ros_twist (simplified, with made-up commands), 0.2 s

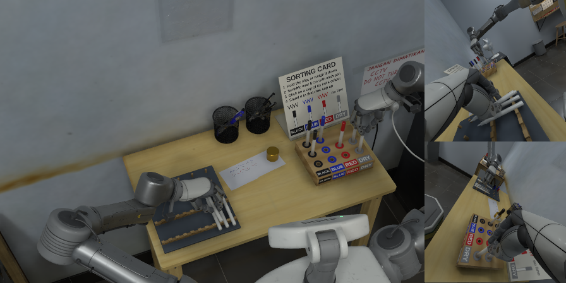R 548 -430 151, 0 1 -100, 35 94 1, 2, tips 17 41 134, 26 59 136, 6 60 135, -11 46 60. L 509 81 60, -7 -32 -95, -5 95 -31, 4, tips 17 -42 133, 25 -62 136, 7 -63 134, -11 -45 61. Base. Camera -452 394 1602, 60 -20 -77, -35 -94 -3

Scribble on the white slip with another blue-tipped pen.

right_twist: {linear: {x: 0.001, y: -0.002, z: -0.001}, angular: {x: 0.00, y: 0.00, z: 0.00}}
right_gripper: {position: 0.000}
right_thumb: {thumb_x: 0.000, thumb_y: 0.000, thumb_z: 0.000}
right_index: {index_x: 0.000, index_y: 0.000, index_z: 0.000}
right_middle: {middle_x: 0.000, middle_y: 0.000, middle_z: 0.000}
right_ring: {ring_x: 0.000, ring_y: 0.000, ring_z: 0.000}
left_twist: {linear: {x: 0.054, y: -0.238, z: 0.076}, angular: {x: -0.01, y: 0.64, z: 0.31}}
left_gripper: {position: 0.000}
left_thumb: {thumb_x: 0.000, thumb_y: 0.000, thumb_z: 0.000}
left_index: {index_x: 0.000, index_y: 0.000, index_z: 0.000}
left_middle: {middle_x: 0.000, middle_y: 0.000, middle_z: 0.000}
left_ring: {ring_x: 0.000, ring_y: -0.007, ring_z: -0.004}
cmd_vel: {linear: {x: 0.000, y: 0.000}, angular: {z: 0.00}}
